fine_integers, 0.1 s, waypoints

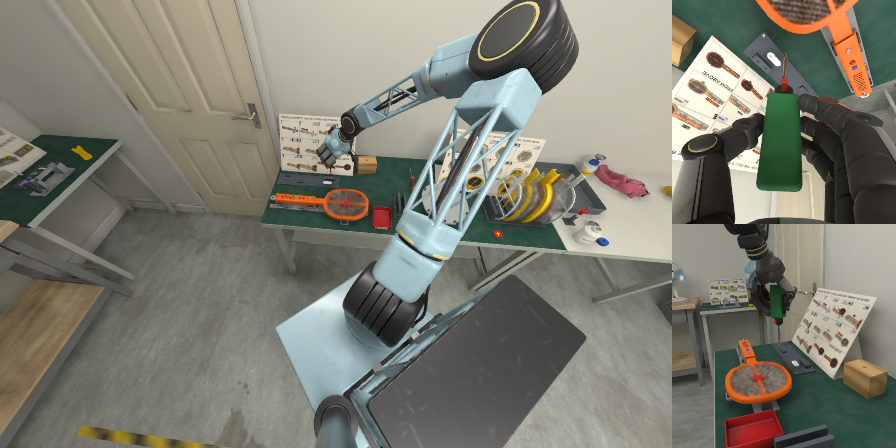R 705 -274 254, 52 7 -85, -16 99 -1, 36, tips 0 -32 175, 30 24 178, 0 26 178, -30 22 178. Camera 0 163 912, 47 -31 -82, -55 -83 0
70536,-27357,25352,-2054,25827,435,3567,0,-3249,17523,3034,2377,17800,0,2648,17791,-3034,2213,17756

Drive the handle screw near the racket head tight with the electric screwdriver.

69210,-19405,25086,-4622,25200,1348,2072,0,-183,16336,3034,611,17200,0,858,17196,-3034,694,17230
